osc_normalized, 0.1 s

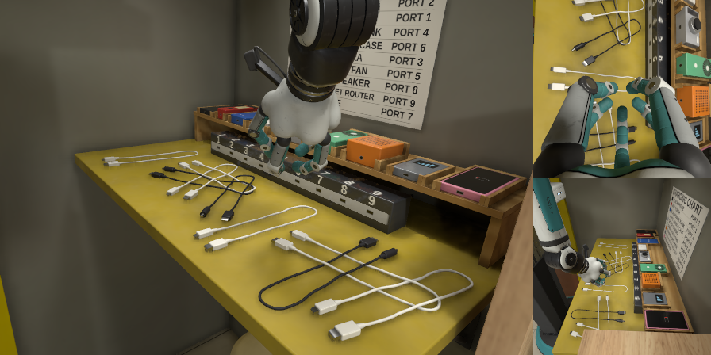R 415 -182 142, 33 54 -77, 72 -68 -17, 32, tips 0 -24 146, 23 -7 146, 14 19 147, -14 19 146, -23 -7 146. Base. Camera 28 -582 300, 62 71 -34, 77 -64 5

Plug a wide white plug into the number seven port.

[-0.015, -0.006, -0.001, 0.010, 0.010, 0.004, 0.59, 0.000, 0.000, 0.000, 0.000, 0.000, 0.000, 0.000, 0.000, 0.000, 0.000, 0.000, 0.000, 0.000, 0.000, 0.000, 0.000, 0.000, 0.000]
